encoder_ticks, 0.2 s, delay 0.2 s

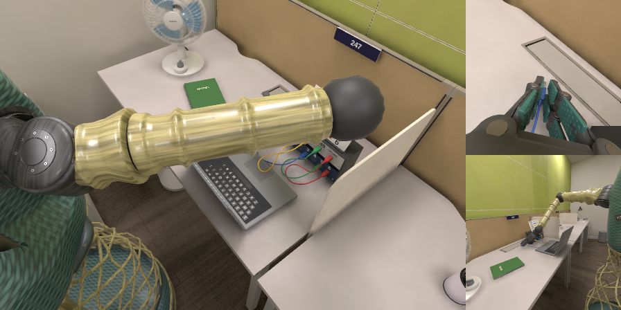R joints 119 69 20 111 4 33 108, 733 -545 51, 76 -10 -64, -9 -99 4, 11. Torso joints 669. Base. Camera -178 -601 895, 61 15 -78, 25 -97 1
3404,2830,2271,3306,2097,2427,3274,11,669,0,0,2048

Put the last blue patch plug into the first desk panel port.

3506,2681,2215,3397,2338,2675,3123,0,668,0,0,2048
